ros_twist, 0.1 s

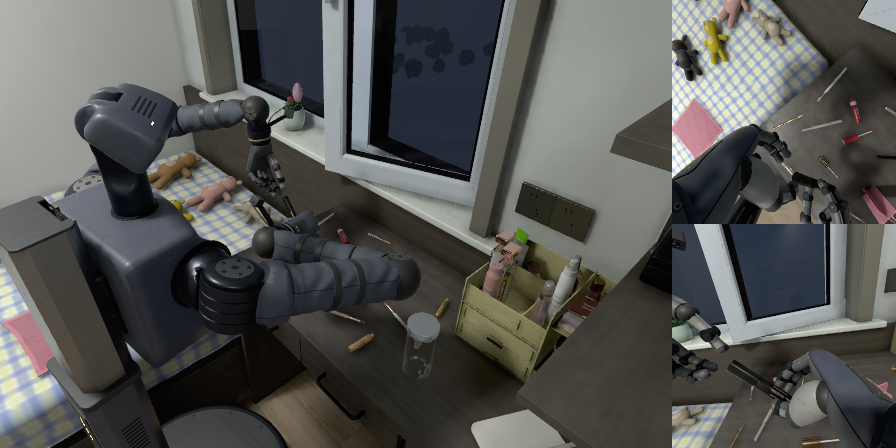R 474 18 169, 47 61 -64, 87 -43 23, 12, tips 15 32 124, 24 58 125, 6 59 125, -10 43 56, -22 42 51. L 492 107 242, -14 -69 -71, -12 -70 70, 33, tips 14 -23 124, 24 -71 125, 6 -71 125, -10 -40 66, -21 -39 59. Base. Camera -239 -703 880, 63 52 -57, 64 -77 0

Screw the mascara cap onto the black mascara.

right_twist: {linear: {x: -0.021, y: 0.031, z: -0.006}, angular: {x: -0.01, y: -0.19, z: -0.14}}
right_gripper: {position: 0.000}
right_thumb: {thumb_x: 0.000, thumb_y: 0.000, thumb_z: 0.000}
right_index: {index_x: 0.000, index_y: 0.000, index_z: 0.000}
right_middle: {middle_x: 0.000, middle_y: 0.000, middle_z: 0.000}
right_ring: {ring_x: 0.000, ring_y: 0.000, ring_z: 0.000}
right_little: {little_x: 0.000, little_y: 0.000, little_z: 0.000}
left_twist: {linear: {x: -0.007, y: -0.004, z: -0.005}, angular: {x: 0.01, y: 0.00, z: 0.04}}
left_gripper: {position: 0.033}
left_thumb: {thumb_x: 0.000, thumb_y: 0.000, thumb_z: 0.000}
left_index: {index_x: 0.000, index_y: 0.000, index_z: 0.000}
left_middle: {middle_x: 0.000, middle_y: 0.000, middle_z: 0.000}
left_ring: {ring_x: 0.000, ring_y: 0.000, ring_z: 0.000}
left_little: {little_x: 0.000, little_y: 0.000, little_z: 0.000}
cmd_vel: {linear: {x: 0.000, y: 0.000}, angular: {z: 0.00}}
